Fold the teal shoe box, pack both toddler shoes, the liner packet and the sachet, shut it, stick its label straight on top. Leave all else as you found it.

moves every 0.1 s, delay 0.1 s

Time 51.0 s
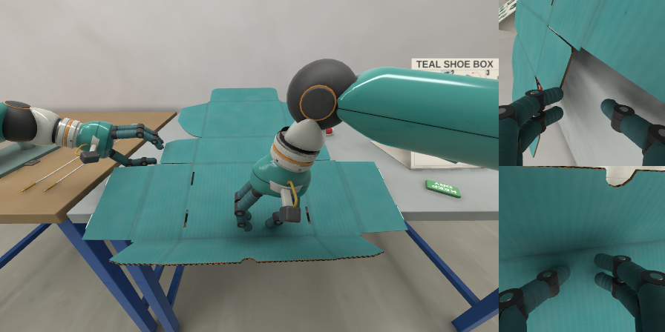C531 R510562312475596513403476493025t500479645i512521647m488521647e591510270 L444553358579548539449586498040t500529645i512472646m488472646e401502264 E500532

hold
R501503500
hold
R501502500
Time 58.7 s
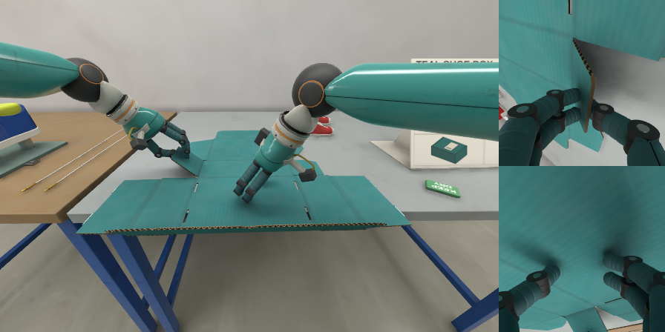C531 R507560335461589522447498415046t500468645i512530644m488531647e589502276 L461555361548580535415552497000t500508644i512492646m488493646e405487274 E500532

R502513501i500503505 L515493500496501515500
L518493500495502517500
Ri500504505 L518494500495502517500
L517495499495502517500
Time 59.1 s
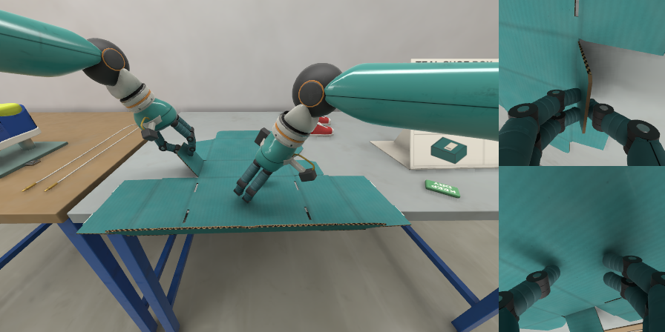C531 R507559335461589522447497415046t500468645i512530645m488531647e588502276 L465552362533589531406535497000t500508644i512493646m488493646e411480280 E500532

Ri500505505 L515494495495501516500
L510492487495501512500
Ri500505504 L506491480496501508500
Ri500505504 L504493477496500504500e492486499
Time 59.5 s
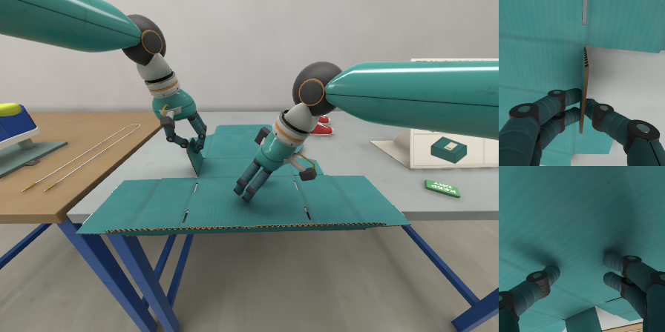C531 R507559335460589521447497415046t500468645i512530646m488531647e588502276 L470548360512596526401513497000t500508644i512493646m488493646e420474285 E500532

L503496475496500502500
L502498474
L502501474497500501500
L501505475496500500500
